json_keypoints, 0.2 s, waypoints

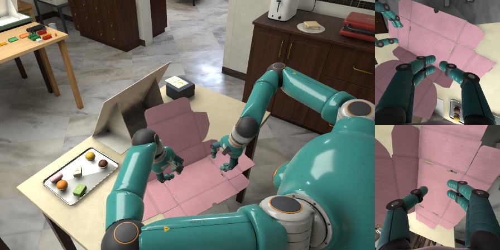R 419 -29 91, 37 2 -93, -93 -1 -38, 37, tips 0 -28 145, 12 27 147, -12 27 147. L 467 173 158, -1 -42 -91, 0 91 -42, 7, tips 0 12 145, 12 -12 146, -12 -12 146. Base. Camera 17 611 897, 51 -57 -64, -74 -67 1
{"right": {"points": [373.6, -31.5, 202.6, 445.1, -28.6, 102.1, 392.1, -29.1, 80.7], "thumb": [0.0, -27.7, 145.3], "index": [11.5, 26.6, 146.6], "middle": [-11.5, 26.6, 146.8]}, "left": {"points": [468.8, 223.1, 267.0, 467.1, 184.9, 152.4, 467.2, 160.7, 163.6], "thumb": [0.0, 12.1, 144.9], "index": [11.5, -11.6, 146.4], "middle": [-11.5, -11.7, 146.1]}, "base": [0.0, 0.0, 0.000]}

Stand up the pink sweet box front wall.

{"right": {"points": [373.8, -31.1, 202.5, 445.4, -28.3, 102.0, 392.2, -28.9, 80.5], "thumb": [0.0, -27.5, 145.3], "index": [11.5, 26.7, 146.6], "middle": [-11.5, 26.7, 146.8]}, "left": {"points": [469.0, 223.4, 266.8, 467.4, 185.2, 152.2, 467.5, 160.7, 163.6], "thumb": [0.0, 12.4, 145.0], "index": [11.5, -11.6, 146.0], "middle": [-11.5, -12.1, 146.2]}, "base": [-11.2, 29.3, -0.046]}
